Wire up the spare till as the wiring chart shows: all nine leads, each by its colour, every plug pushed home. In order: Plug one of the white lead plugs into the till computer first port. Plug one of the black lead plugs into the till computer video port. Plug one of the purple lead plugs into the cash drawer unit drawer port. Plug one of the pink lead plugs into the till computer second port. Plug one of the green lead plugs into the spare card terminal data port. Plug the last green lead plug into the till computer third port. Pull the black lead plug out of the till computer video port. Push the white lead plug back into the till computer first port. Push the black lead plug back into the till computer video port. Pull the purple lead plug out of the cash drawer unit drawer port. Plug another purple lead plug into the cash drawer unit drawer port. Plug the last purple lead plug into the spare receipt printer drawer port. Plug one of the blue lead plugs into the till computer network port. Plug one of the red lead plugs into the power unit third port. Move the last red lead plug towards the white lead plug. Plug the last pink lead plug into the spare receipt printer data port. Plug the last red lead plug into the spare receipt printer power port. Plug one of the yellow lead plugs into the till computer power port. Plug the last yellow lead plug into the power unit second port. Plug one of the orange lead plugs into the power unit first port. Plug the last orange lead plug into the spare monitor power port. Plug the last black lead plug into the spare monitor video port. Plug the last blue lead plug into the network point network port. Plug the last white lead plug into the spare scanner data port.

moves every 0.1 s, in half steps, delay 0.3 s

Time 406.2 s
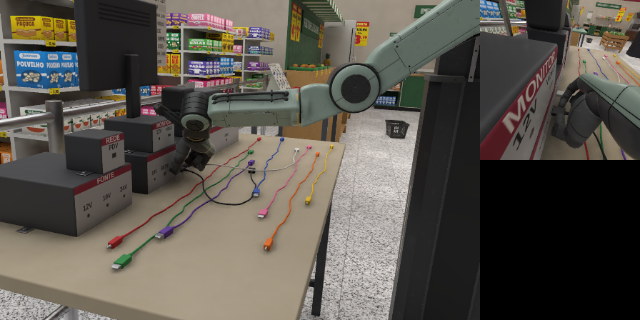C515 R463581510458588521542499591006t521538628i526572631m508554575r486552567e561516458

R492498502t504513494i501486492
R498498500t501503499i500496499
Rt500499500i501500500
R500498500i501501500
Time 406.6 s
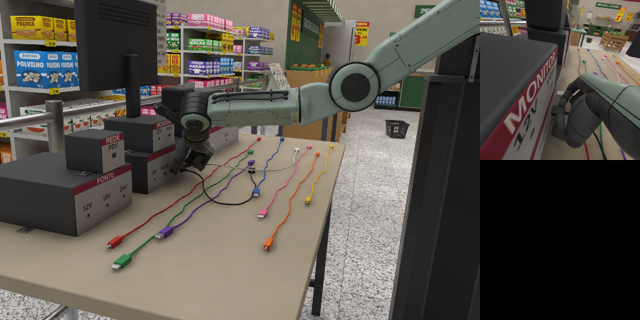C515 R463581510458588521542499591006t521538628i525573631m508554575r486552567e561515458

R502490498t500499500i500501500
R506480498t500499500i500501500
R514468495t500496500i500504500
R526462493t501497500i499505499m500499505r500498505
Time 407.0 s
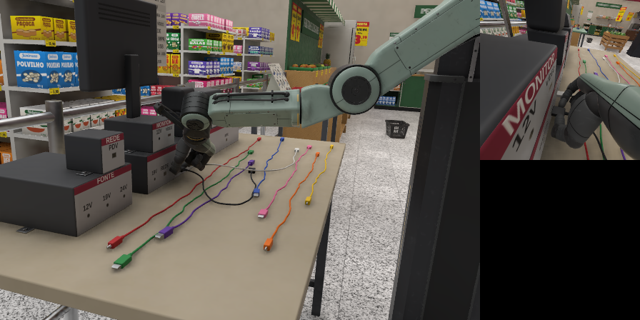C515 R464581510458588521542499591008t521537628i525574632m508554575r486552567e562516458

R534460495498490494500m500498509r500499506
R536464500495480486500t501500500m500498509r500499507
R536470510495476482500t501501501i499500500m500500507r500499507
R535476517495472480500m500500505
